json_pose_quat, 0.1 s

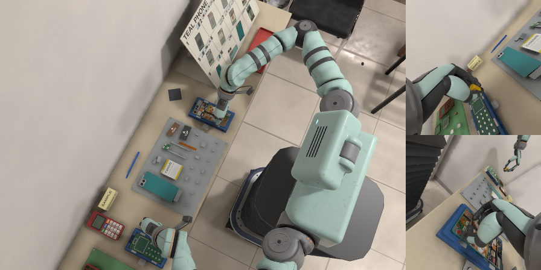R 438 -125 15, 0 5 -100, 2 100 5, 7, tips 15 25 90, 15 54 92, 5 37 62. L 464 340 120, 0 0 -100, -100 -1 0, 5, tips 12 -30 104, 21 -48 105, 5 -48 105. Base. Camera 302 305 1257, 13 -26 -96, -90 -44 0
{"right": {"position": [0.438, -0.125, 0.015], "rotation": [0.002, 0.011, 1.000, 0.023], "gripper": 0.007, "thumb": [0.015, 0.025, 0.090], "index": [0.015, 0.054, 0.092], "middle": [0.005, 0.037, 0.062]}, "left": {"position": [0.464, 0.340, 0.120], "rotation": [0.002, -0.709, 0.705, 0.000], "gripper": 0.005, "thumb": [0.012, -0.030, 0.104], "index": [0.021, -0.048, 0.105], "middle": [0.005, -0.048, 0.105]}, "base": [0.000, 0.000, 0.000]}

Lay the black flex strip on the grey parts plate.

{"right": {"position": [0.438, -0.126, 0.013], "thumb": [0.014, 0.025, 0.091]}, "left": {"gripper": 0.000, "thumb": [0.016, -0.048, 0.097], "index": [0.017, -0.035, 0.100], "middle": [0.005, -0.041, 0.102]}}
